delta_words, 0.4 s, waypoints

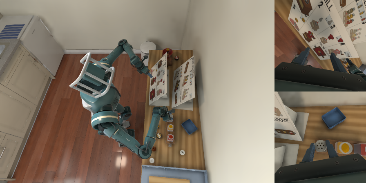R 156 1254 443, 53 84 9, 19 -1 -98, 37. L -13 1089 759, 43 90 0, 56 -27 -78, 70. Base. Camera 2192, -9 87 48, 100 10 0

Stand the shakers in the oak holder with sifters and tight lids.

R down 12 tipleft 1 close 10 L right 2 down 1 tipaway 0 B500500500
